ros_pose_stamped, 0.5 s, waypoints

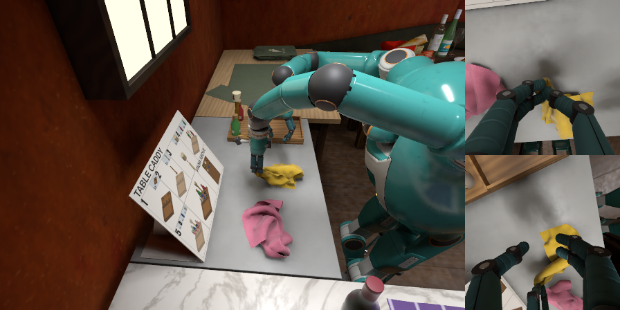R 429 -163 130, 0 1 -100, -94 33 1, 41, tips 0 -29 145, 12 28 147, -12 28 147. L 501 -17 82, 0 0 -100, -14 -99 0, 0, tips 0 6 144, 12 -3 147, -12 -1 145. Base. Camera 484 719 711, 11 -78 -61, -99 -11 -4
right_pose: {position: {x: 0.4294, y: -0.1634, z: 0.1301}, orientation: {x: -0.578, y: 0.816, z: 0.004, w: 0.000}}
right_gripper: {position: 0.0405}
right_thumb: {thumb_x: 0.0000, thumb_y: -0.0294, thumb_z: 0.1452}
right_index: {index_x: 0.0115, index_y: 0.0280, index_z: 0.1468}
right_middle: {middle_x: -0.0115, middle_y: 0.0284, middle_z: 0.1466}
left_pose: {position: {x: 0.5008, y: -0.0172, z: 0.0816}, orientation: {x: 0.997, y: -0.071, z: -0.001, w: 0.002}}
left_gripper: {position: 0.0000}
left_thumb: {thumb_x: 0.0000, thumb_y: 0.0064, thumb_z: 0.1445}
left_index: {index_x: 0.0115, index_y: -0.0033, index_z: 0.1467}
left_middle: {middle_x: -0.0115, middle_y: -0.0013, middle_z: 0.1454}
base: {forward: 0.0000, left: 0.0000, turn_left: 0.000}

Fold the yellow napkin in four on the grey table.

right_pose: {position: {x: 0.4294, y: -0.1636, z: 0.1297}, orientation: {x: -0.578, y: 0.816, z: 0.004, w: 0.000}}
right_thumb: {thumb_x: 0.0000, thumb_y: -0.0300, thumb_z: 0.1452}
right_index: {index_x: 0.0115, index_y: 0.0281, index_z: 0.1467}
right_middle: {middle_x: -0.0115, middle_y: 0.0281, middle_z: 0.1466}
left_pose: {position: {x: 0.4846, y: -0.0021, z: 0.1374}, orientation: {x: 0.997, y: -0.071, z: -0.003, w: 0.001}}
left_thumb: {thumb_x: 0.0000, thumb_y: -0.0063, thumb_z: 0.1382}
left_index: {index_x: 0.0115, index_y: 0.0079, index_z: 0.1412}
left_middle: {middle_x: -0.0115, middle_y: 0.0076, middle_z: 0.1410}
